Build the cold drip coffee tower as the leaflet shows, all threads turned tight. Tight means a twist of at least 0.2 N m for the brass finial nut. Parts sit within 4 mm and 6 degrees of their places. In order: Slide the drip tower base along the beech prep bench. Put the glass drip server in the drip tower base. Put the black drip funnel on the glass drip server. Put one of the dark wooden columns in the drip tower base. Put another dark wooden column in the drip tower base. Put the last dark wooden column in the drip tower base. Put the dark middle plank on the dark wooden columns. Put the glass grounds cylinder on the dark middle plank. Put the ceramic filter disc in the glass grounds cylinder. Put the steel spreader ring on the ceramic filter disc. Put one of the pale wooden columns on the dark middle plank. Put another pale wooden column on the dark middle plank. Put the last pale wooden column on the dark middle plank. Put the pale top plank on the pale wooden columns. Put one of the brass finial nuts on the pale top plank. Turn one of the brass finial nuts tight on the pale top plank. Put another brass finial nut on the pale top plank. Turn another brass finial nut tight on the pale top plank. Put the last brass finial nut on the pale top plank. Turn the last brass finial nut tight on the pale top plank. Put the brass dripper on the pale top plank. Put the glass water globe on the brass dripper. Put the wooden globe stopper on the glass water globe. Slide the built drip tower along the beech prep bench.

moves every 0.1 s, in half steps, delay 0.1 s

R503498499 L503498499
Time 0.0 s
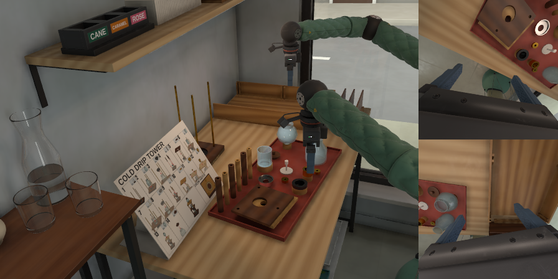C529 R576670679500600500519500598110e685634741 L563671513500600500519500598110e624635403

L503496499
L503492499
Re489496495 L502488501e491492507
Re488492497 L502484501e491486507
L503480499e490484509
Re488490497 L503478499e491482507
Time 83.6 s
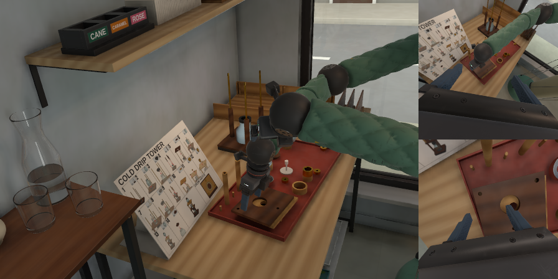C529 R517711519483598513559500581077e606643611 L533625476497564577600500503110e650606381

hold
hold
hold
hold
hold
hold
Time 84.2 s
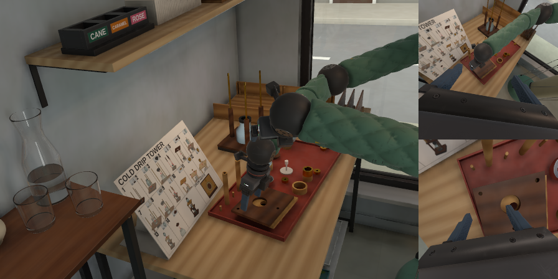C529 R517711519483598513559500581077e606643611 L533625475497564577600500503110e650606381

hold
R510508497
R515520495
R509534499
R500540506
R497538507
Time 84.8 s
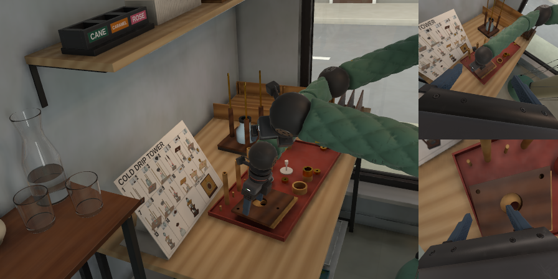C529 R518717519483598513559500581077e607646611 L533625475497564577600500503110e650606381

R498524506
R501512503
hold
hold
R502494501500500500466
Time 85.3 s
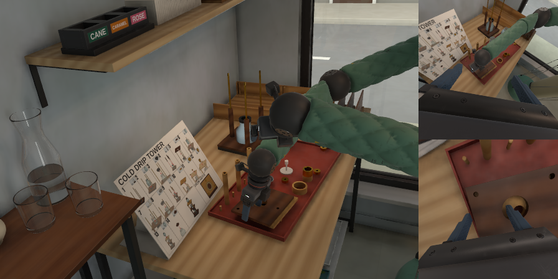C529 R517722519483598513559500581077e608648609 L533625475497564577600500503110e650606381

hold
R504496502
hold
hold
hold
R503474503
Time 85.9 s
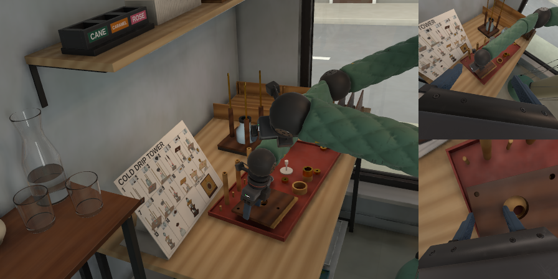C529 R517722519483598513559500581061e608648609 L533625475497564577600500503110e650606381

R505450504
R515424515
R528414531e493480534
R539408548
R548410557
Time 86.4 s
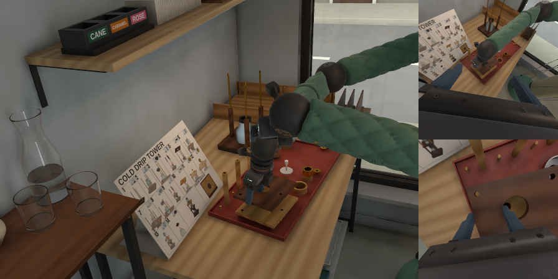C529 R520707523483598512559500581061e606643617 L533625475497564577600500503110e650606381

R550408564
R550410568
R547416571
R545418575
R545420579e512482572
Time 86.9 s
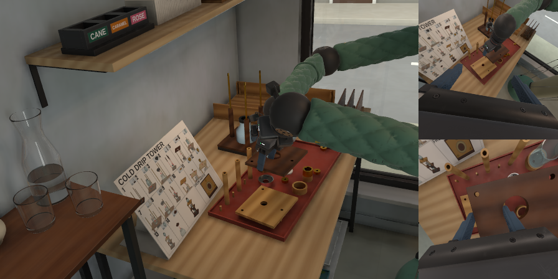C529 R534684542483598512559500581061e607634646 L533625475497564577600500503110e650606381

R543420585e513478573
R539426590e517478574
R534428592
R530432596501504498500
R525434597501510498500e522454572
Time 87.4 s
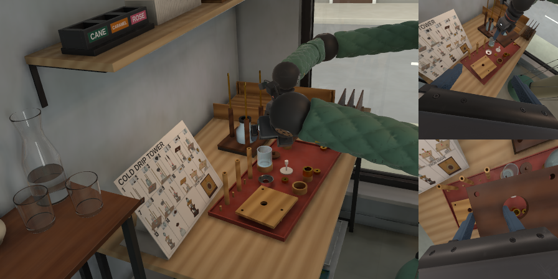C529 R542667562483598512559500581061e611628664 L533625476497564577600500503110e650606381

R520442595501530498500e521434565
R515448590501550498500e517416553
R511456584501560498500e513432536
R507464578500562500500e515436532 Le483502510
R505468573500562500500e514446525
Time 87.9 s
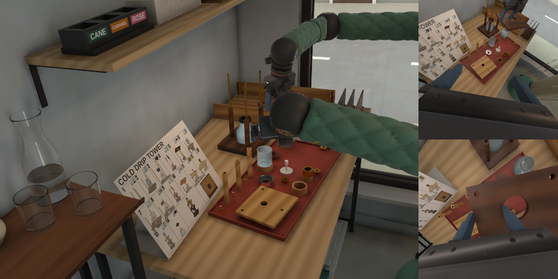C529 R546654586489598518587500550061e618609685 L533625475497564577600500503110e650606381

R503472571500562500500e513442521
R500474567501562498500e511458515
R499476565501562498500e509468510
R499480560500560500500e511462511
R497480559500560500500e510464508
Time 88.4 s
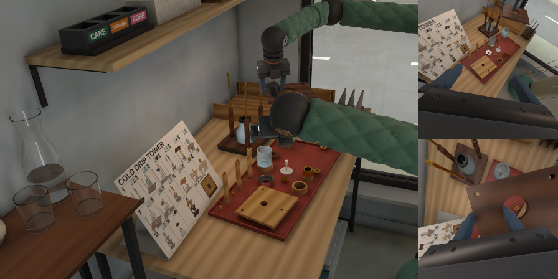C529 R545649603501598521600500496061e624596692 L533625476497564577600500503110e650606381

R497480559500560500500
R498486558501560498500
R494484556500560500500
R492486555500560500500e505486504
R492488557500560500500e506470502
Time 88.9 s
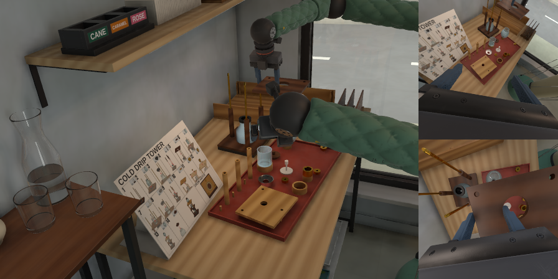C529 R544646616510598518586500448061e627593697 L533625476497564577600500503110e650606381

R493486553500560500500e506476502
R494488552498558499500
R493492549498552499500
R491494544500544500500
R491496537500540500500
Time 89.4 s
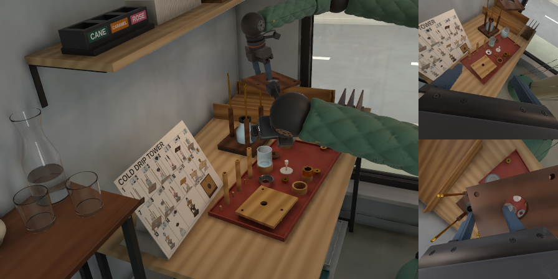C529 R540644631519598510546500411061e632589703 L533625476497564577600500503110e650606381

R492496536500538500500
R493496538500540500500
R492496540500540500500
R491496542499542502500
R488496545499544502500
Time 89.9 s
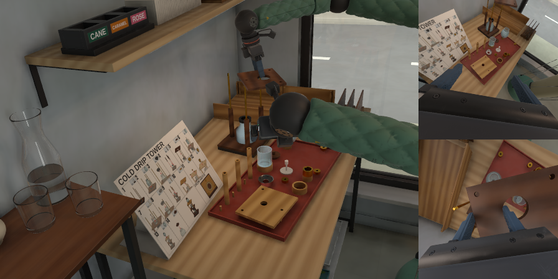C529 R537644640521598502511500401061e635590707 L533625475497564577600500503110e650606381

R487498549500546500500
R484498550498544499500
R485498546500542500500
R485496548499540502500
R485496546499536502500
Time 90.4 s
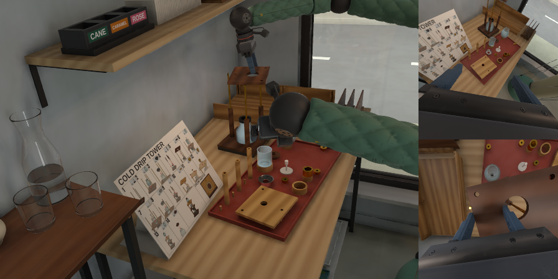C529 R533644651521598495475500403061e637591709 L533625476497564577600500503110e650606381

R484496550499534502500e490502492
R485496546500532500500
R490494530500520500500
hold
hold
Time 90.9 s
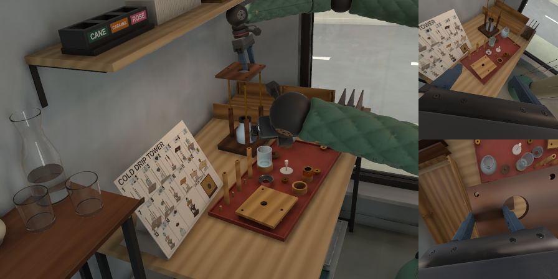C529 R529644661519598490452500412061e639591711 L533625476497564577600500503110e650606381

R504496500499500502500
hold
R503498503
R500500511500504500500
R497500514500508500500
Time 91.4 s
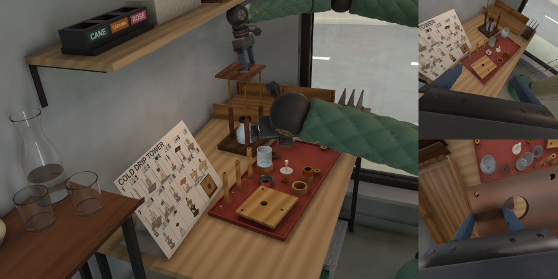C529 R529644661518598490451500413061e640591712 L533625476497564577600500503110e650606381

R498500510
R502498505
hold
hold
hold
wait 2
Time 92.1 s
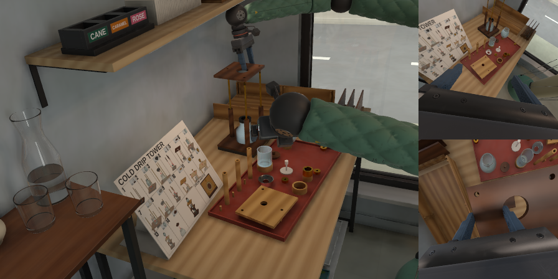C529 R529644663518598490449500414061e640591712 L533625475497564577600500503110e650606381

R504504500497502501500
R505512498
R504516500
R504518502
R504534502
R504550502
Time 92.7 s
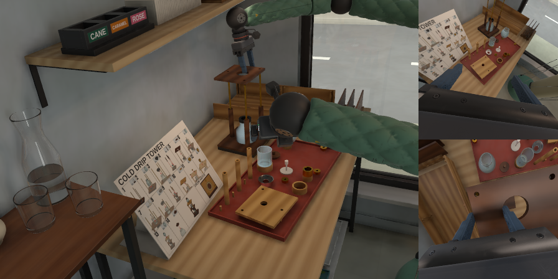C529 R529649662518598489448499415061e640594713 L533625476497564577600500503110e650606381

R504562502
R503570503
R501574503
R502572501
R504572502
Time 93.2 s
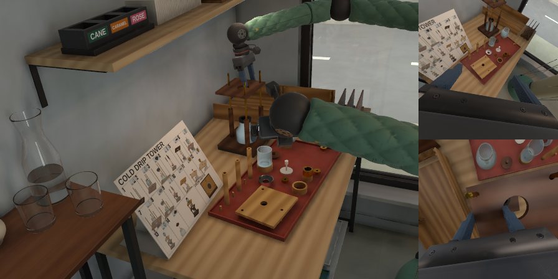C529 R529667662518598489448499415061e639603713 L533625476497564577600500503110e650606381

R504574502
R502570501
R504564502e481536479
R504546502e479524478
R504528502
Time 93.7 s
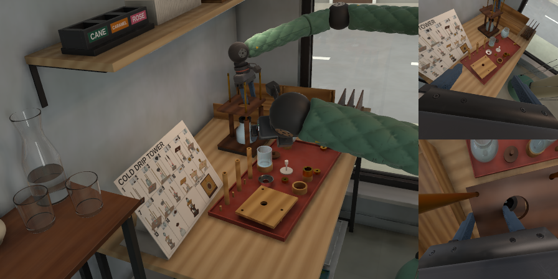C529 R529686662518598489448500415061e638610712 L533625476497564577600500503110e650606381

R502510501
R502500501
hold
hold
hold
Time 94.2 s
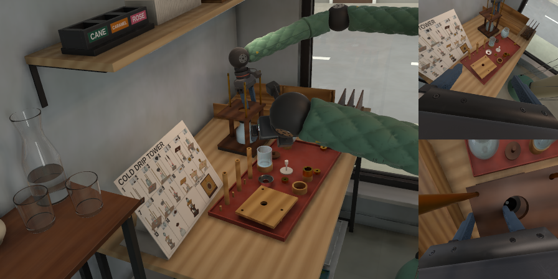C529 R529689662518598489448500415061e638611711 L533625475497564577600500503110e650606381

hold
R504498502500500500513
hold
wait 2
R502490501
R504476502
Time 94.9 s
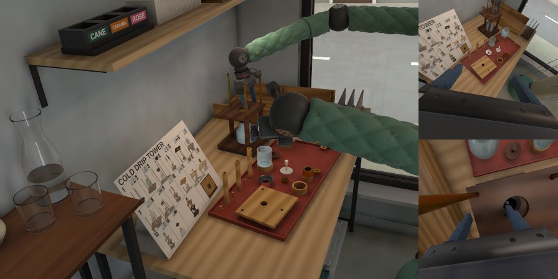C529 R529689662518598489448500415074e638611711 L533625475497564577600500503110e650606381

R504454502499494502500
R504434502499486502500
R504416495501472503500
R505404487503460503500
R510404470502450505500
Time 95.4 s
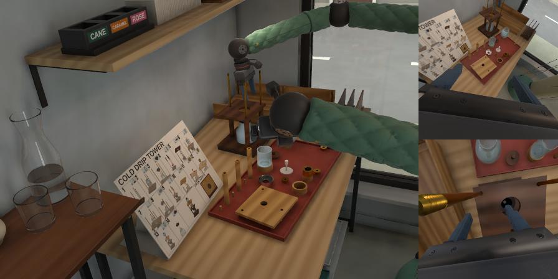C529 R529674661518598492461499408074e638603712 L533625476497564577600500503110e650606381

R513418451500446504500
R520442437500442504500
R522466425500442504500
R526492422500442506500
R526508420500442506500e475500470
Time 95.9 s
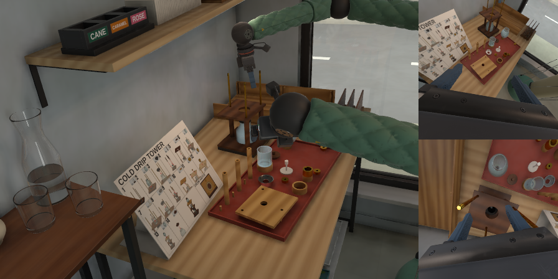C529 R532659648515599500505499400074e636597709 L533625475497564577600500503110e650606381

R529516425498442506500
R530520426498442506500
R531524429498442506500
R533528431496442505500
R530536432496442505500
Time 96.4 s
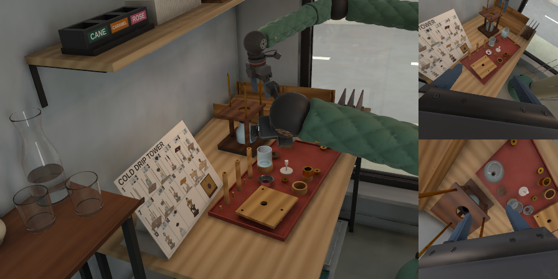C529 R539663628508599506555500416074e633597706 L533625475497564577600500503110e650606381

R527544433497442503500
R518552434495442502500
R508560438495442502500
R498570441495442502500e466544456
R489578443493440501500e463548448
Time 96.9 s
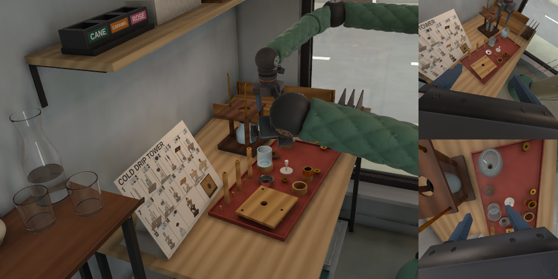C529 R544678609502600505592500461074e627606699 L533625475497564577600500503110e650606381

R480580449493446501500
R474580453495452502500
R475568460495460502500
R483548473497474501500
R488526487497486501500
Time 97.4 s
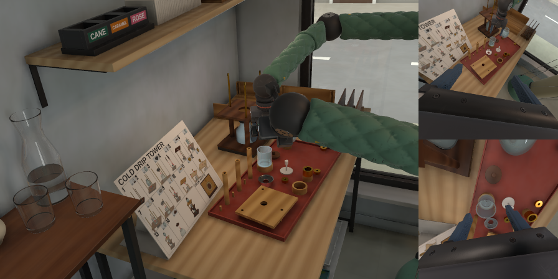C529 R538697597501600501600499501074e622616690 L533625475497564577600500503110e650605381

R497510497
R502498501
hold
hold
hold
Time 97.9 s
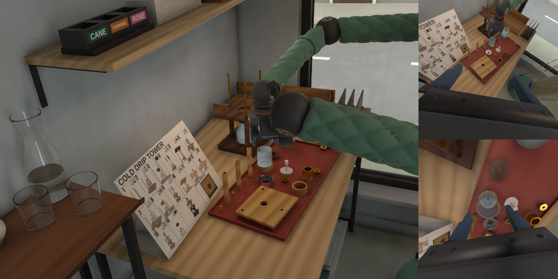C529 R537701595500600500600500507074e620618688 L533625476497564577600500503110e650605381

hold
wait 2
R504510502
R502524501502498501500
R502538501
R502540501
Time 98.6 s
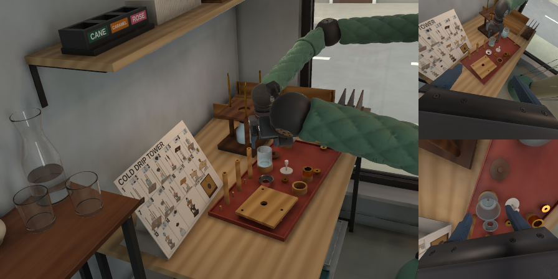C529 R537704595500600501600500508074e620620687 L533625476497564577600500503110e650605381

R503536503
R504524502
R504510502
hold
hold
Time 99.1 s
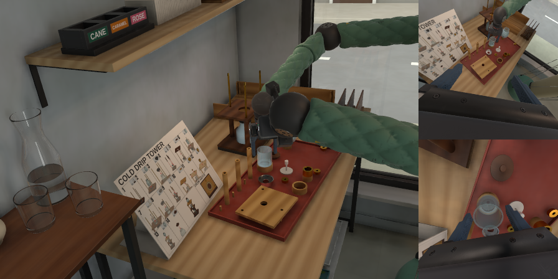C529 R537712595500600501600500508074e620624686 L533625476497564577600500503110e650605381

R502498501499500502479
hold
hold
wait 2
R503496503500500500493
R503496503500500500504
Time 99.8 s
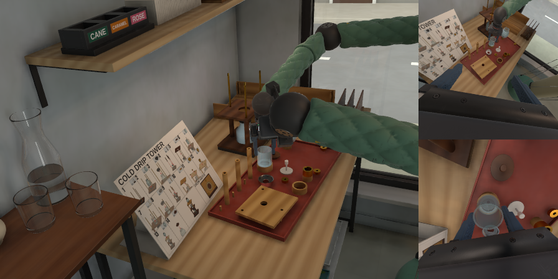C529 R537712595499600500600501508058e620624686 L533625475497564577600500503110e650605381

hold
R502496501
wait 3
R504474502
R503452503
R504434510500492500500
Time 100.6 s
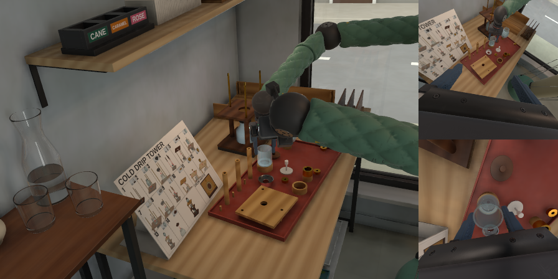C529 R537707595499600501600501508058e620621687 L533625476497564577600500503110e650605381

R507432520498484499500
R510422539498470499500
R512416559500460500500e519458534
R515416573500452500500 Le484510508
R514418577500448500500
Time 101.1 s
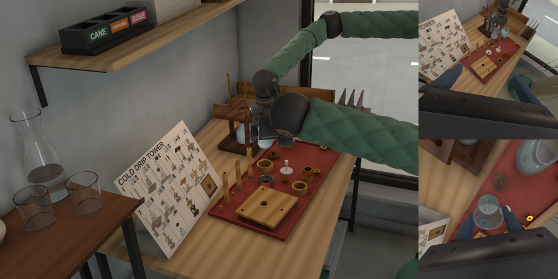C529 R539688606499600500593501536058e626611697 L533625476497564577600500503110e650605381

R513426579501446498500
R506424580501446498500
R503430581501448498500
R497432585500454500500e524474527
R487438585500466500500e517476518
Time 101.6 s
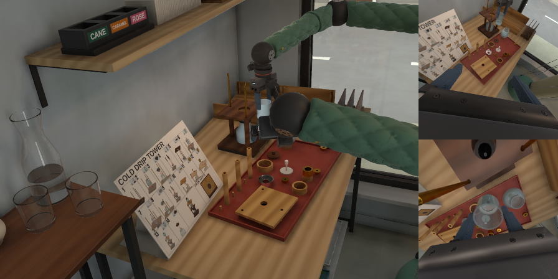C529 R540671625500600500570500572058e635604708 L533625475497564577600500503110e650606381

R472442588500476500500e508480508
R454458585500488500500
R440472577
R434492561
R441508543
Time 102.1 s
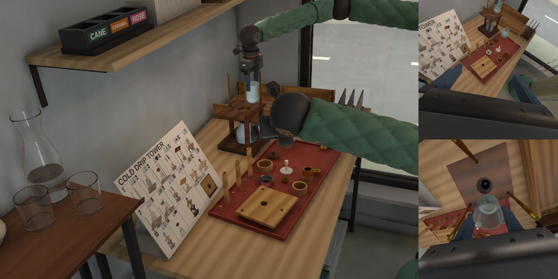C529 R527661647501600499559500581058e638599711 L533625475497564577600500503110e650606381

R462518523
R485518511
R498512504
hold
hold
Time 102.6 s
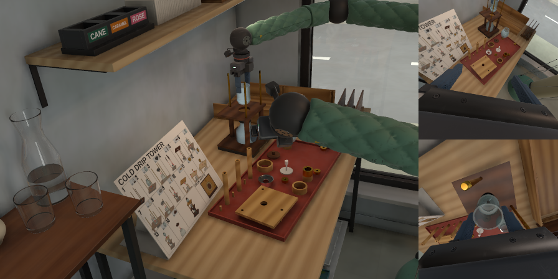C529 R521665651500600500559500581058e635601709 L533625476497564577600500503110e650606381

hold
hold
hold
R502498501
R503498499
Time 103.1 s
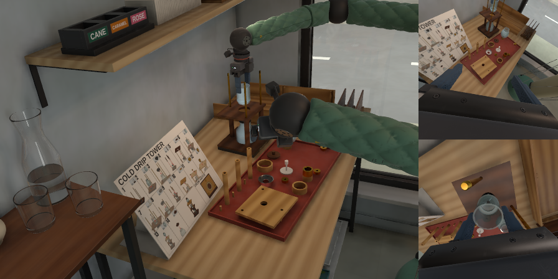C529 R521665650500600500559500581058e635602708 L533625475497564577600500503110e650606381

hold
hold
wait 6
R503496503
hold
hold
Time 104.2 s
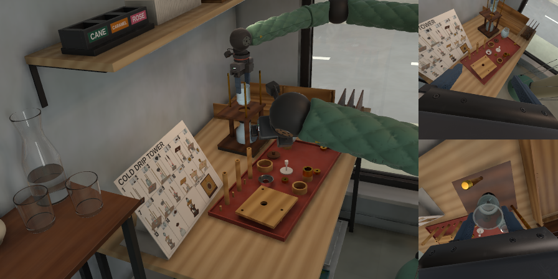C529 R521665650500600500559500581058e635602708 L533625476497564577600500503110e650606381

R504496502
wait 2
R504500502
R504506502
R506510502
R506510502
R504508502501500503500
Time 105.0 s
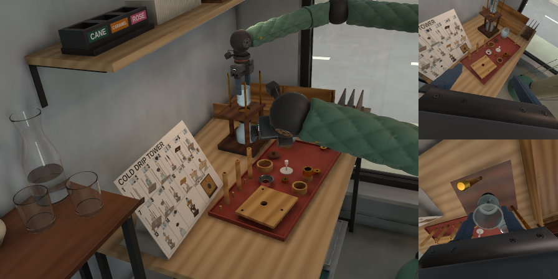C529 R521667650500600500559500581058e635602709 L533625475497564577600500503110e650606381

R504506500
R504506500
R504508502
R503508503
R503508503
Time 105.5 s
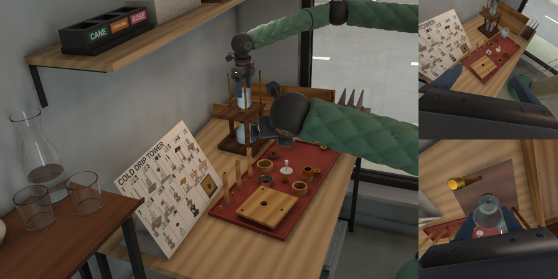C529 R522670650499600500559500581058e636604709 L533625475497564577600500503110e650606381

R504508502
R502508501
R502508501
R504510502
R504510502
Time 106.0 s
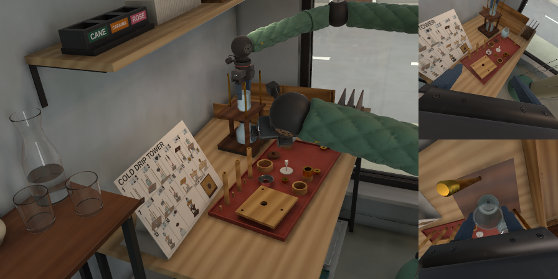C529 R522673650499600500559500581058e635605709 L533625476497564577600500503110e650606381

R504508502
R504508502
R504508502
hold
R504496502
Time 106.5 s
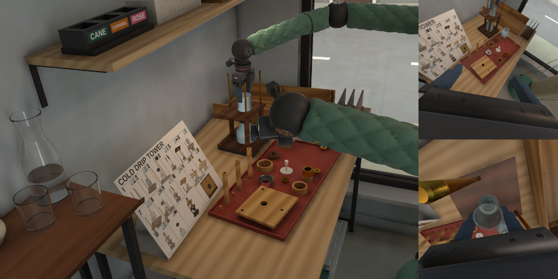C529 R522676650499600500559500581058e635607709 L533625475497564577600500503110e650606381

hold
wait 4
R502498501500500500517
hold
hold
hold
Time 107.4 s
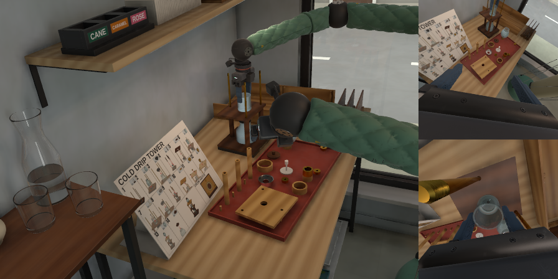C529 R522676650499600500559500581071e635607709 L533625475497564577600500503110e650606381

R504492502
R504472502
R504454502
R510448497
R521456491
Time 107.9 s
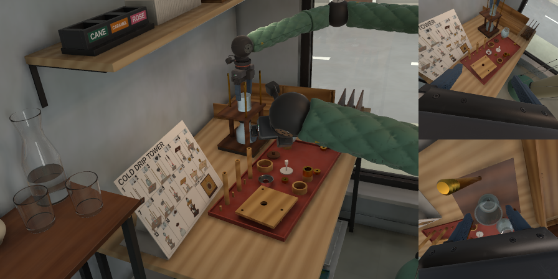C529 R522670650499600500559500581075e636604709 L533625476497564577600500503110e650606381

R543466479
R565478464500500500460
R577492454500500500460
R579506444498500499465
R569524438499500497500e495514496
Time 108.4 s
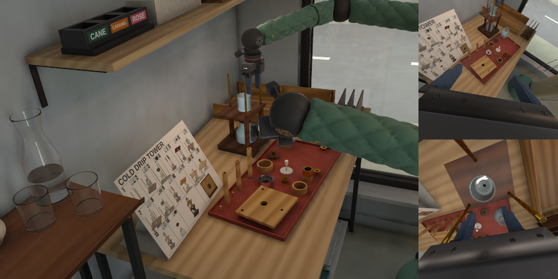C529 R536664641499600501559500581037e641602715 L533625476497564577600500503110e650606381

R554542431e482516482
R539556425
R533566420
R526564422
R526568422
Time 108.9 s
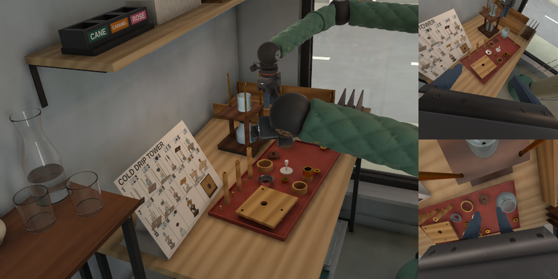C529 R547677622500600501559500581034e636607710 L533625475497564577600500503110e650607381

R526570420
R526566422
R526564422
R526564422
R524562426
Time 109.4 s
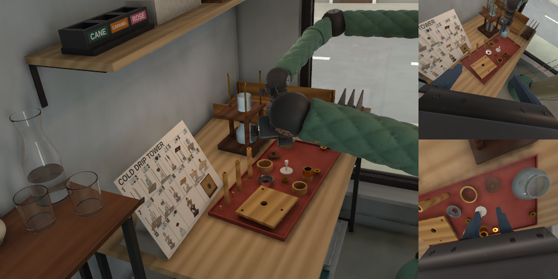C529 R552694603500600501559500581034e629615701 L533625476497564577600500503110e650607381

R521556433
R517542449e473528454
R514526467
R508510486
R506502496
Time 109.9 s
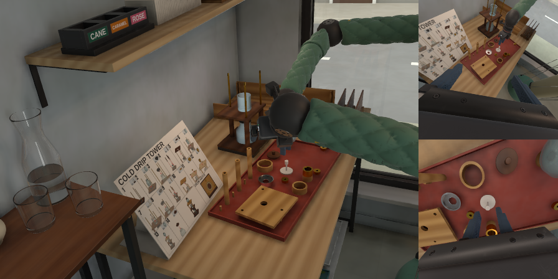C529 R557707587500600501559500581034e623622692 L533625475497564577600500503110e650606381

hold
hold
hold
R502498501
hold
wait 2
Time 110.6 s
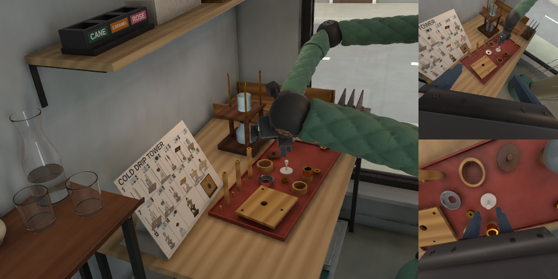C529 R557708586500600500559500581034e623623691 L533625475497564577600500503110e650606381

R504510502
R504524502
R504538502
R502540501
R502536501498500499500
R501526503
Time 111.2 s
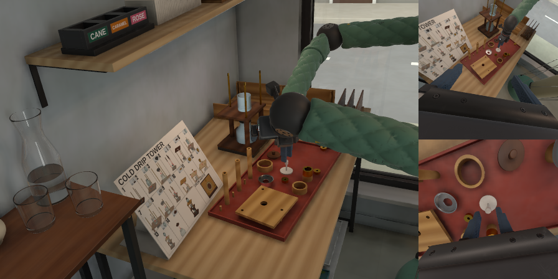C529 R557715586500600500559500581034e623627690 L533625475497564577600500503110e650606381

R503510503
hold
hold
R502498501500500500475
hold
